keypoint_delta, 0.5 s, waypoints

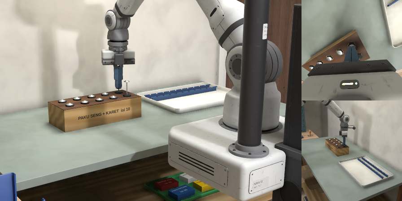R -113 400 1710, 0 100 1, 99 0 16, 0. Base. Camera 506, 0 26 97, 100 0 0

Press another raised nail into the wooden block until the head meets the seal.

R499534501497500497507500499 B500500501
